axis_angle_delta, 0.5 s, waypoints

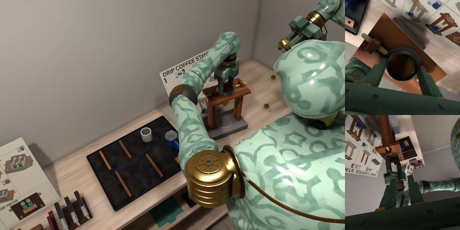R 509 -223 1237, -9 81 -58, -99 -12 0, 22. L 533 -9 1089, -1 -1 -100, 59 -81 1, 62. Base. Camera -245 354 1824, 68 -11 -72, -25 -96 -9

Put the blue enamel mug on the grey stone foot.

right position: 0.0 0.0 0.0
left position: 0.0 0.0 0.4; gripper: 8.4
base: 0.0 0.0 0.0
